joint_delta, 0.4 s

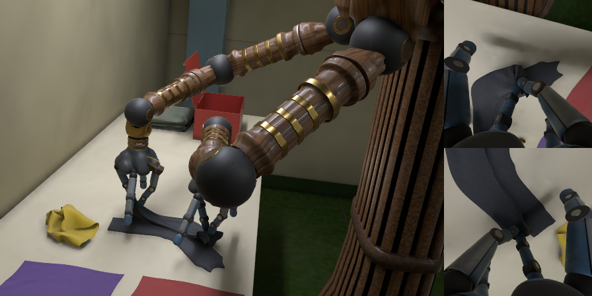R joints 22 63 -97 86 64 -82 64, 658 9 67, 0 0 -100, 100 7 0, 0, tips 0 -11 182, 116 0 177, 0 6 182, -116 0 177. L joints 49 62 -119 127 51 -86 53, 424 99 68, 0 0 -100, -83 56 0, 0, tips 0 12 183, 116 0 177, -1 -5 181, -124 0 174. Torso joints 454. Base. Camera 330 1268 739, 6 -94 -35, -99 -10 9

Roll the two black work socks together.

R471490506460493515492500t500528482i500500500m500462474r500500500 L518509480483494530479501t500470480i500500500m501535475r495500497 B500500500
